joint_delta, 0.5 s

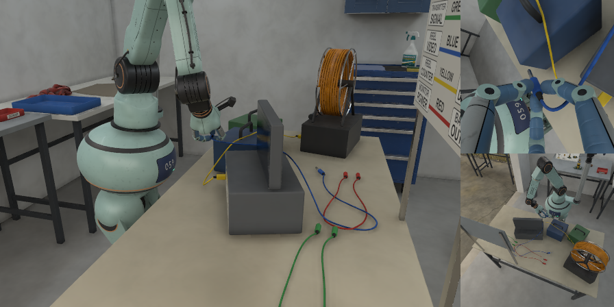R joints 39 22 132 39 63 8, 254 -50 155, -5 70 -71, 17 -70 -69, 10, tips 0 -14 145, 10 7 144, -11 5 144. Torso joints 297. Base. Camera 605 -1088 493, -25 90 -34, 96 27 0

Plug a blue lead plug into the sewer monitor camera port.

R697578515548491444490t500505498i494495497m507497498
